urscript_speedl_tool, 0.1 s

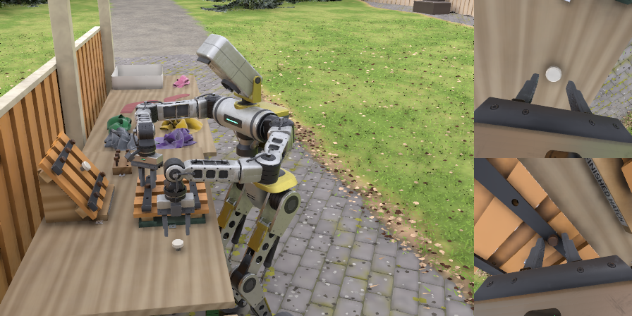R -328 733 1571, -2 100 -2, -93 -1 37, 34. L -182 750 1257, 0 100 0, 99 0 15, 55. Base. Camera 818, 0 37 93, 100 -1 0

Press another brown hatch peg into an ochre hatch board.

speedl(in_tool([-0.007, 0.003, -0.090, 0.00, 0.00, 0.00]), a=5) # right
rq_move(175) # right
speedl(in_tool([0.000, 0.000, 0.000, 0.00, 0.00, 0.00]), a=5) # left
rq_move(127) # left
set_base([0.000, 0.000, 0.00])
